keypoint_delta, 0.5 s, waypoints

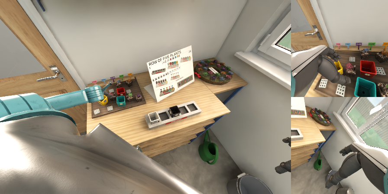R 429 362 61, 0 100 0, 77 0 64, 96, tips 15 -12 123, 21 106 124, 4 106 125. L -257 527 448, 26 89 38, 82 0 -57, 71, tips 15 -4 125, 21 -90 126, 4 -90 125. Base. Head 32 52. Camera 654, 0 78 62, 100 0 0

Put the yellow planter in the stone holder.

R500500500500500500500500500t500500500i500500500 L446520506505495514490495508t500501500i500500500m500500500 B500500500 E500500
